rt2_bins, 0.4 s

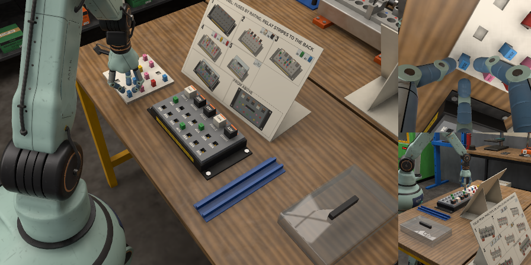R 365 259 52, 0 1 -100, 98 -21 0, 25, tips 0 -20 146, 18 11 147, -18 10 146. Base. Camera -138 -516 861, 48 45 -76, 68 -73 0

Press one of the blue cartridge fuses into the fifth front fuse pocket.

0 128 128 115 128 128 131 221 128 132 128 125 126 128 131 126 128 128 128 128
